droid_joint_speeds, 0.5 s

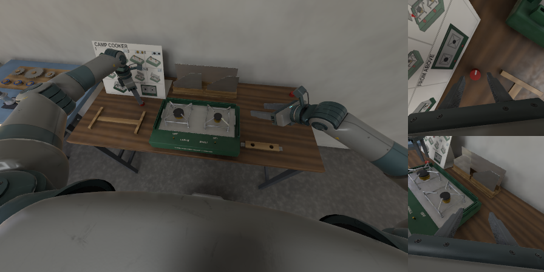R joints 36 59 -49 132 -134 54 26, 575 -189 197, 59 49 -64, 64 -77 0, 71. L joints 63 47 -68 60 -106 82 -41, 694 500 53, 1 0 -100, -79 -62 0, 60. Torso joints 783. Base. Head 8 60. Camera 122 9 691, 49 7 -87, 14 -99 0

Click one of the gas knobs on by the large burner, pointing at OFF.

[0.00, 0.00, 0.00, 0.00, 0.00, 0.00, 0.00, 0.45, -0.04, -0.07, -0.01, -0.15, -0.01, -0.06, -0.05, 0.53, 0.000, 0.000, 0.000, 0.000, 0.00, 0.00]
